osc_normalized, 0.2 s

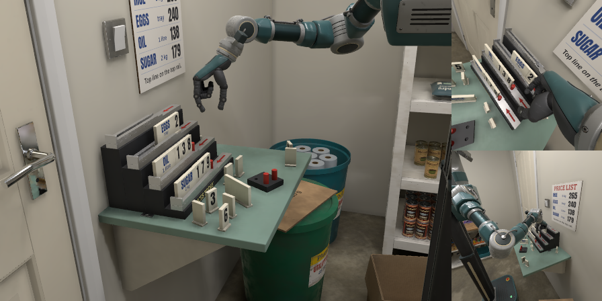R 523 -144 994, -12 17 -98, 91 41 -4, 20, tips 15 22 124, 15 71 126, 6 43 74, -10 40 66, -22 39 59. Base. Camera 128 951 1331, 29 -88 -37, -95 -30 -4

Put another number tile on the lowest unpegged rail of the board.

[-0.263, -0.109, -0.121, -0.152, -0.016, 0.408, 0.59, 0.000, 0.000, 0.000, 0.000, 0.000, 0.000, 0.000, 0.000, 0.000, 0.000, 0.000, 0.000, 0.000, 0.000, 0.000, 0.000, 0.000, 0.000]
